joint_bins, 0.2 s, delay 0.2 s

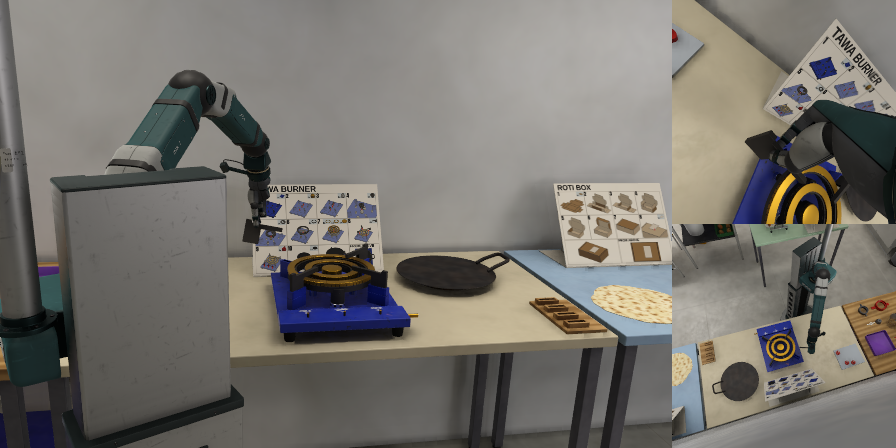R joints 50 46 73 44 -12, 472 -479 1028, -30 17 -94, 72 -60 -34, 0, tips 17 35 124, 16 54 125, 7 45 63. Torso joints 708. Base. Camera -970 248 1464, 79 -55 -26, -56 -83 3

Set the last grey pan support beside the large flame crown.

136 139 112 133 149 1 127 127 128 128 128 128 128 128 128 128 128 128 128
